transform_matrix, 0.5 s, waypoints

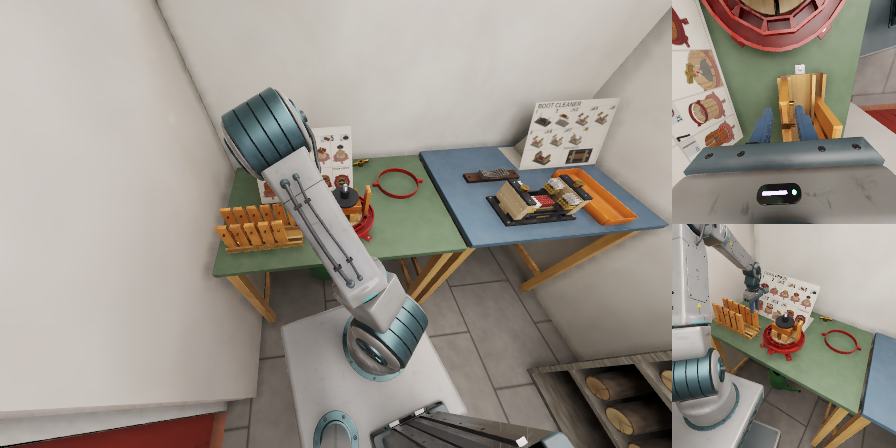R 576 108 158, 0 -1 -100, -98 20 -1, 32. Base. Camera -6 127 763, 57 -19 -80, -32 -95 0
matrix: -0.204 -0.979 0.005 0.576 -0.979 0.204 -0.005 0.108 0.004 -0.006 -1.000 0.158; gripper: 0.032
base: 0.000 0.000 0.000

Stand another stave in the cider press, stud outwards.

matrix: -0.203 -0.979 0.006 0.575 -0.979 0.203 -0.006 0.109 0.005 -0.007 -1.000 0.137
